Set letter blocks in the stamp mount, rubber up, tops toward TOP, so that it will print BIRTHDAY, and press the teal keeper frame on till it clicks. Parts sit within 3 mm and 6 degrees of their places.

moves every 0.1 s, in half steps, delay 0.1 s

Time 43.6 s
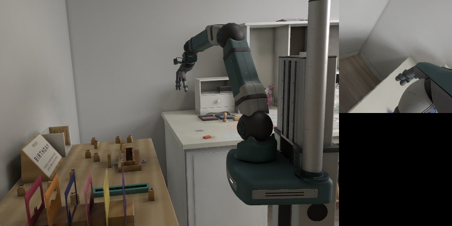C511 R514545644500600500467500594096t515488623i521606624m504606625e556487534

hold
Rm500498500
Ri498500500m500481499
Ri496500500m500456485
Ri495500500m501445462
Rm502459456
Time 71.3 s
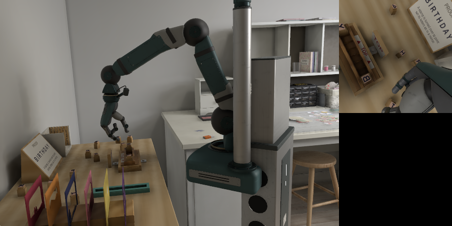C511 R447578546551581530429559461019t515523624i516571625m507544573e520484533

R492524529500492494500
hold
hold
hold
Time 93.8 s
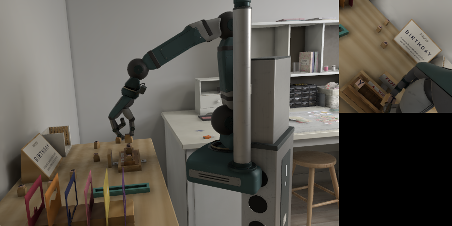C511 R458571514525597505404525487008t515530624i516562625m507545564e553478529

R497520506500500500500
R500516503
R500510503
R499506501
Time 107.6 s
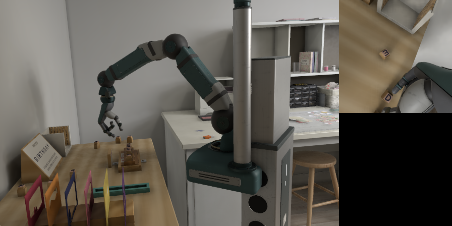C511 R437585578560580492421560511018t515524624i515571625m506543574e505494549

R500536500
R501520499
hold
Ri499503501
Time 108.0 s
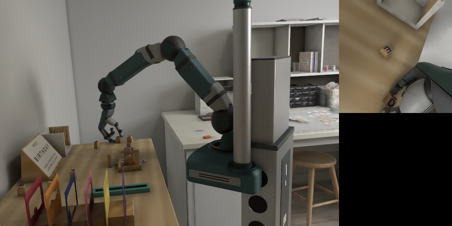C511 R437590578559580492421560511017t515524624i516567624m506543574e503495549

Rt500504500i499499501
Ri499498501
Ri500497501
R501502501t500501500i500499500
Rt501505499i501496499m500500499
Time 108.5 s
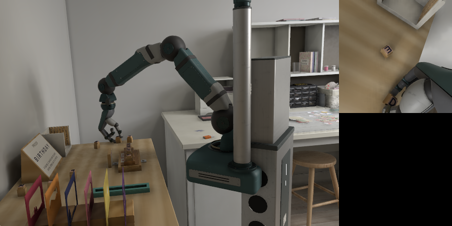C511 R437590578559580492421560511012t515526624i515564625m506543574e503495549

Rt501509498i501493498m500500497
Rt501510498i501492498
R500496500t501510498i501492498m500500497
R500494500m500500497
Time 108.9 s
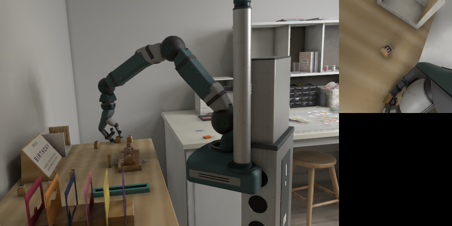C511 R437590578559580492421560511010t515528624i516563625m506544571e503495549

R500494500t501510498i501492498m500500497
R500494500m500500497
R500494500
R500494500m500500497
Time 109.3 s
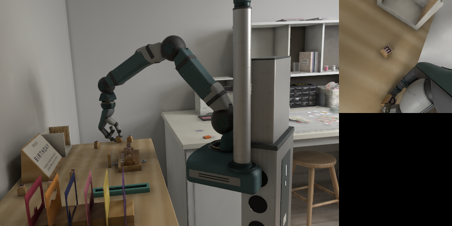C511 R437589578559580492421560511008t515530624i516561625m507544568e504495549

R500494500
R500492500m500500497
hold
hold
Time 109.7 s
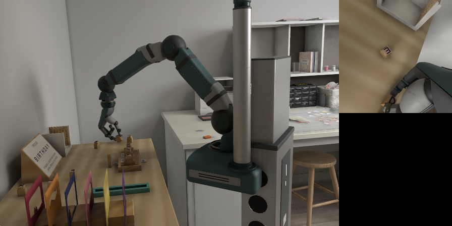C511 R437587578559580492421560511008t515530624i516561625m507544564e504495549

Rm500501499
hold
R501498499499502499500
R498482493500516497500t501507498i501494498
R494468486498534496500t500506498i500495498
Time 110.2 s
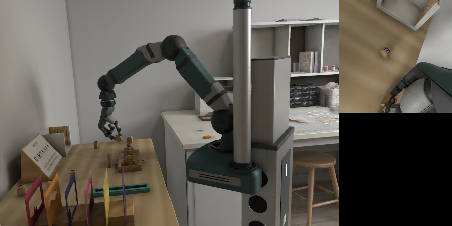C511 R437586577560579489422561515008t515530624i516561625m507545563e504495549

R491464475498558493500t500506499
R490468466498576490500t500505499i501495499
R489472462501586487500i501496499
R489476459502588486500
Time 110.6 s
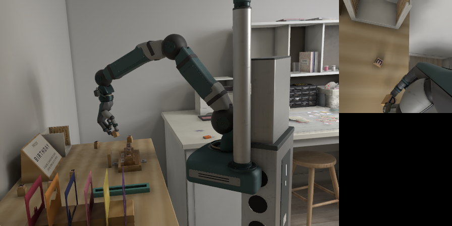C511 R434579569552576460443565549008t515530624i516562625m507545563e505494547

R490478458505590486500
R490478455507588484500
R491480454509588484500
R491482454512588484500i500496499m500500501
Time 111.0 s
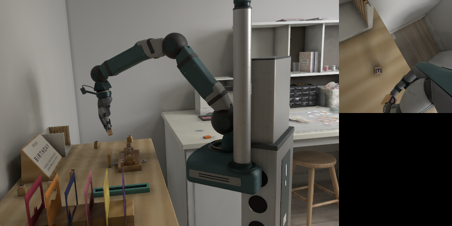C511 R431574559525574437491566575008t515530624i516562625m507545563e505493544

R491482451514588483500
R491482448518586481500
R490482447521586481500t501504499
R490484444523584481500
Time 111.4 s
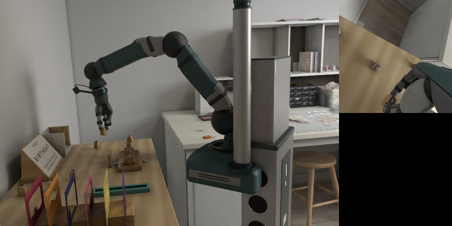C511 R428571548495580441547554570008t515530624i515562625m507545564e505492539

R488486442528584482500
R487488444529582483500t500505499i501495499
R488490445531578485500
R488496448532572486500
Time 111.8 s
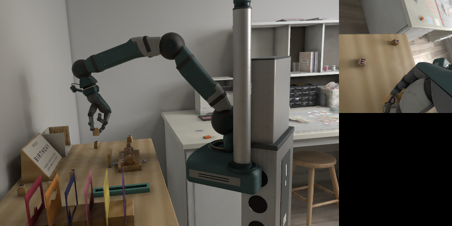C511 R424569536478592468586534539008t515530624i516562625m507545564e501494532

R487506458528560488500
R491512472521544492500
R495510487511522497500
hold
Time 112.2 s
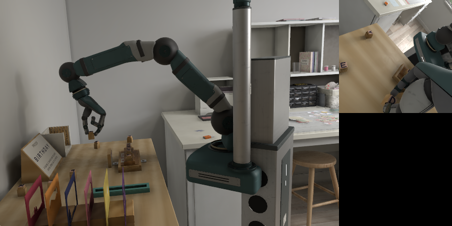C511 R422570530477597490596525513008t515530624i516562625m507545564e496498528

hold
R500500503500500500500
hold
hold
B492500500
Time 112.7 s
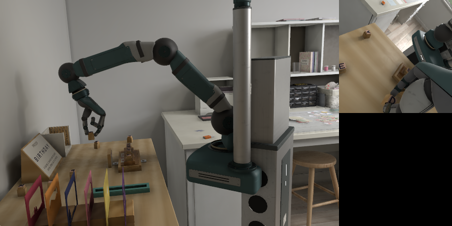C511 R422570530477597491596524513008t515530624i516562625m507545564e495498528

B478500500
R504498498 B463500500
B451500500
B443500500
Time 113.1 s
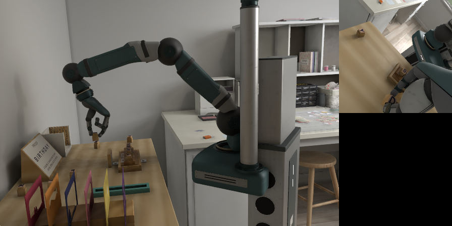C511 R431570525477597490596524513008t515530624i516562625m507545564e507498521

B440500500
B442500500
B449500500
B459500500
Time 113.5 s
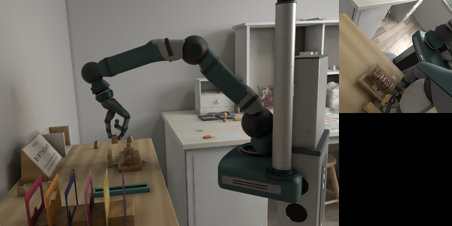C511 R452570512477597490596525513008t515530624i516562625m507545564e528498508

B473500500
hold
hold
hold
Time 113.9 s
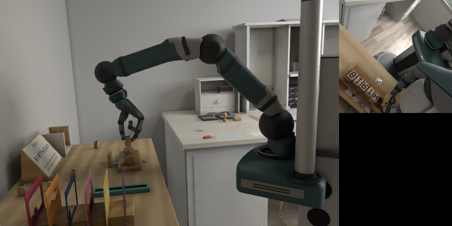C511 R461570506476597491596525513008t515530624i516562625m507545564e533498505

R500498500 B499500500
R500496500
R499506501
R499516501
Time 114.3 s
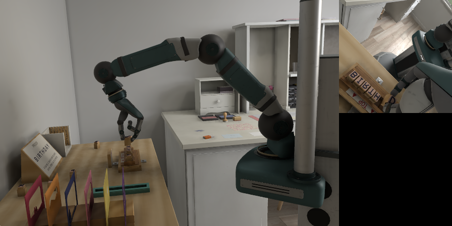C511 R460570507477597490596524513008t515530624i516562625m507545564e533498504

R499520501
R500516500
R500512500
R500508500
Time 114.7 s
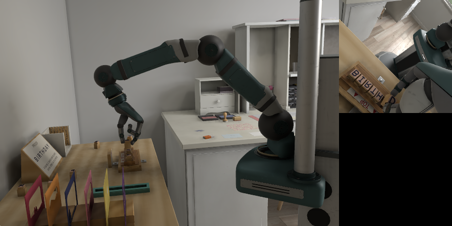C511 R460574507477597490596524513008t515530624i516562625m507545564e533499505

hold
hold
hold
R503510500
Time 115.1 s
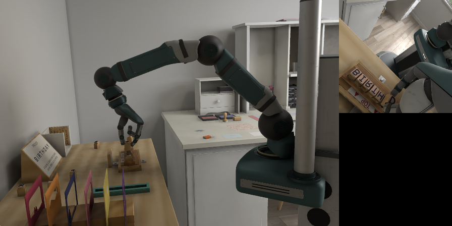C511 R460575507477597490596524513008t515530624i516562625m507545564e533499505

R504522498
R504526498
R503522500
R503516500
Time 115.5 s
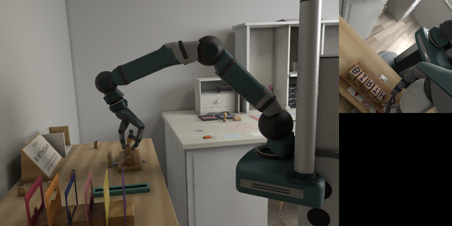C511 R461579507477597490596524513008t515530624i516562625m507545564e532499504

R500514500
R500512500
R500510500
R500508500
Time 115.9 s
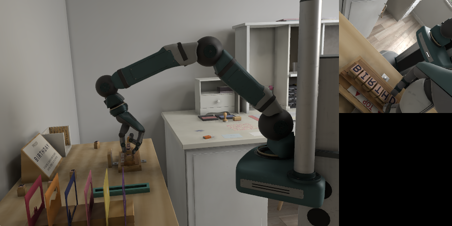C511 R461582506477597490596524513008t515530624i516562625m507545564e532500504

R500508500
hold
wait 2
Rt500503499i500498499
Rt500501500i500501500
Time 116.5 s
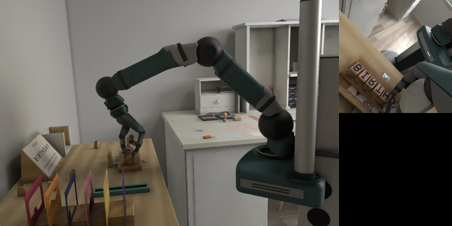C511 R461583506477597490596524513008t515530624i516562625m507545564e531500504

Rt500498500i500502500
Rt500496500i500504500
hold
hold
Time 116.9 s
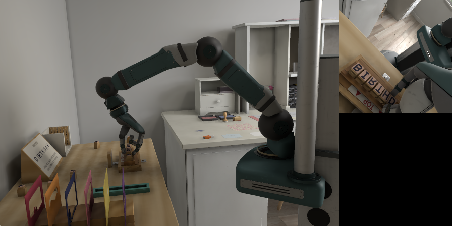C511 R461583506477597490596524513012t515527624i516563624m507545564e531500504

Ri500504501
hold
R501486501i499504501
R500458503499496501500i499505501
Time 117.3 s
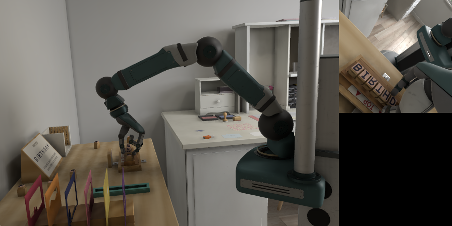C511 R461583506477597490596524513014t515525624i516564625m507545564e532500504

R499444524487478505500m500499503
R501454558472450509500i500501500m500499506
R500472582465428514500t500497500i500502500m500500506
R499484586464418518500i500502500m500500506
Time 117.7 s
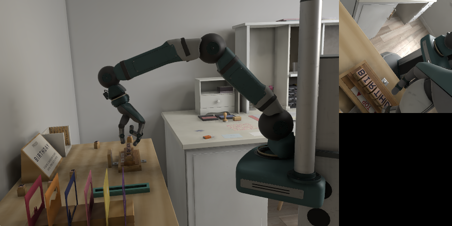C511 R461573514477593472589532532016t515525624i515568625m507544568e537496510

R498492581467416518500i500502500m500499503
R497496579471414519500m499500502
R496498578475414521500m499500502
R494500574478412521500
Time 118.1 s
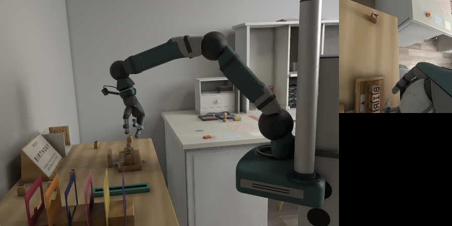C511 R461571531492581441551554567019t515523624i515571625m506543573e538496519

R494502571482410519500
R492504570485410519500
R494504568488410519500
R495504567491410519500
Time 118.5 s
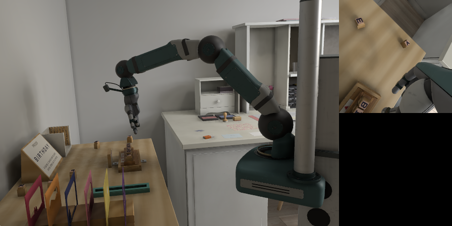C511 R461571546523573436495566575019t515523624i515571625m506543574e536500526

R495506564493410516500
R496508560496410516500
R498512558498410514500
R498514555500412514500
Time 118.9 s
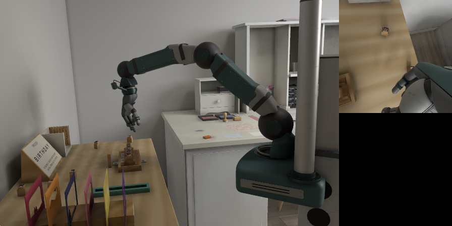C511 R461573560550575458444566551019t515523624i515571625m506543574e533505532

R499518548502424510500
R500524535502442507500
R501520523502462504500
R500510511
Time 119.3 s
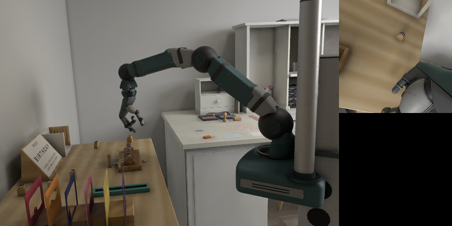C511 R462577570559579486423561517019t515523624i515571625m506543574e532507535

hold
hold
hold
B504500500
B516500500
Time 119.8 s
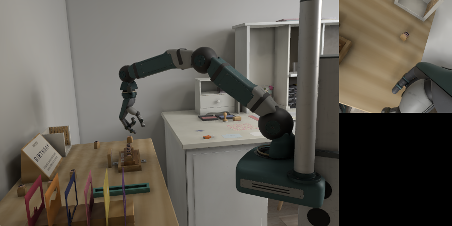C511 R462578571559580489422561515019t515523624i515571625m506543574e531507535

B531500500
R496504502500500500500 B538500500
R499504501 B533500500
B518500500
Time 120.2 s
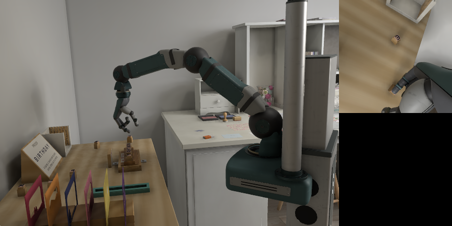C511 R451578578559580489422560515019t515523624i515571625m506543574e520507542

hold
hold
hold
hold
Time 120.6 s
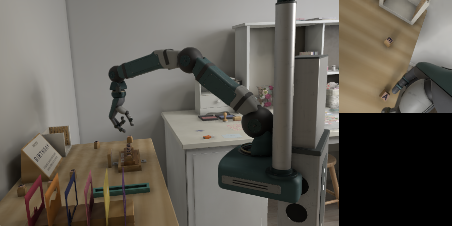C511 R449578579559580489422560515019t515523624i515571625m506543574e519507543

hold
hold
R501518499
R503538497
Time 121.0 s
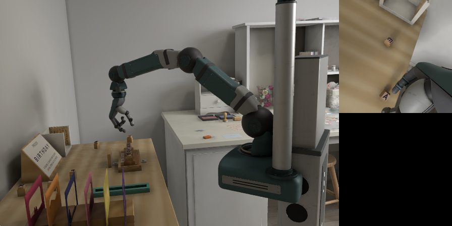C511 R449579579559580489422560515019t515523624i515571625m506543574e519507543

R503548497
R501546499
R500538500
R500526500
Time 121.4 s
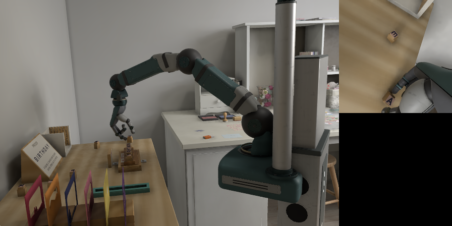C511 R449589579559580489422560515019t515523624i515571625m506543574e518509543

R500514500
hold
Ri499503501
Rt500504500i499498501
hold
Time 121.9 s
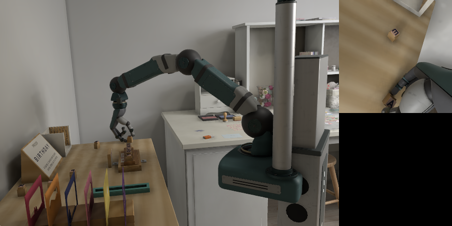C511 R449590579559580489421560515018t515523624i516568625m506543574e518509543

Rt500504500i500497500
Rt500499500i500501500
R503502500t500503499i500496499
Rt501507499i501493499m500500497
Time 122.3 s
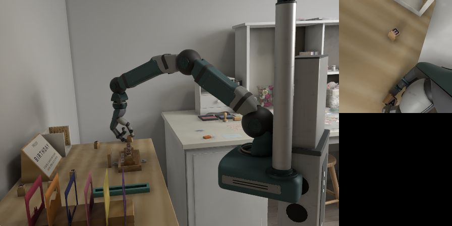C511 R449590579559580489421560515013t515525624i516564625m506543574e518509543

Rt501510498i501491498
R500498500m501500497
R500494500t501510498i501491498m501500497
R500492500m500500497
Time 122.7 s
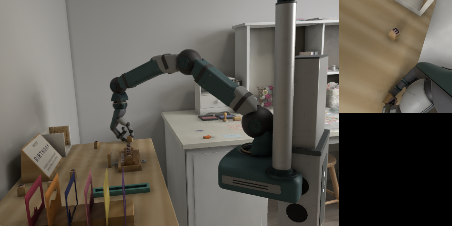C511 R449590579559580489422560515010t515528624i516562625m506543571e518509543

R500494500m500500497
R500496500t500509498m500500497
R500494500t500510498i501492498m500500497
R500492500
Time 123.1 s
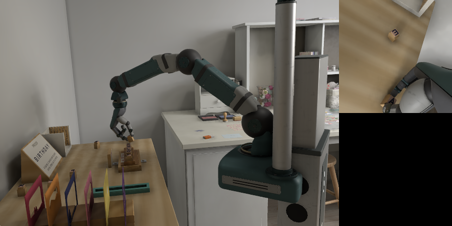C511 R449589579559580489422560515007t515530624i516561625m507543567e518508543

R501492501i501491497m500500497
hold
R500498500
Rm500502499
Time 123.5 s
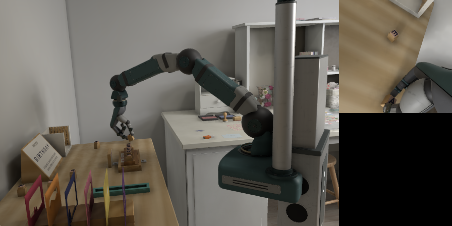C511 R450588579559580489422560515007t515530624i516560625m507543563e518508543

hold
R500496497
R502480486501498501500t501507498i501493498
R505462466502496504500
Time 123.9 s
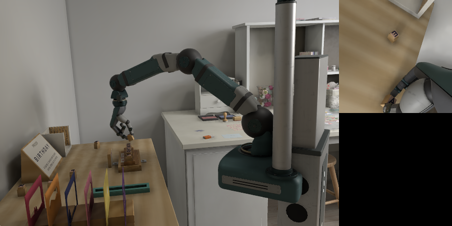C511 R449586578559580489421560514008t515530624i516561625m507545563e519507542

R511452433505494510500t501506498i501494498
R515452405506494514500
R519458392505492515500
R519464389505490515500
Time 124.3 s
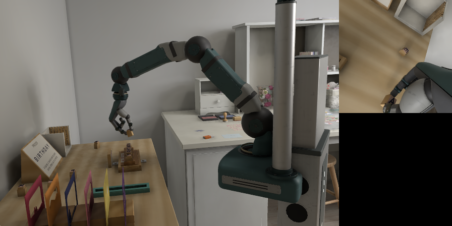C511 R452577560552585495416552513008t515529624i516561625m507545563e529494531

R517470385503488517500i501495499m500500501
R519470383503488517500
R519474383502488516500t500505499
R517476382499488516500
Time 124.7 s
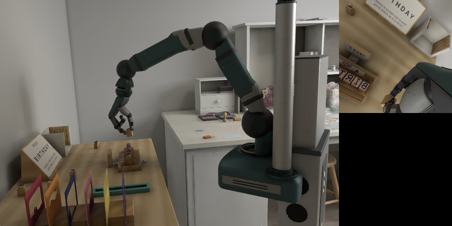C511 R455571537541591502409541506008t515530624i516561625m507545563e543485520

R517480379499486518500
R519484381498484517500m500499501
R518490388496484516500
R515498396495486514500
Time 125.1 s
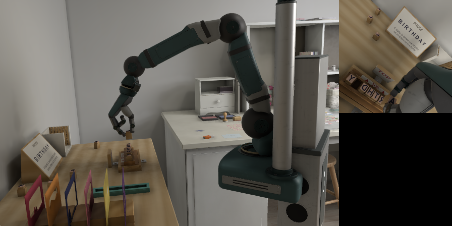C511 R458568513529596505404529495008t515529624i516561625m507544564e554481513

R512508420496490510500
R508516445496492507500
R503522470
R501522487
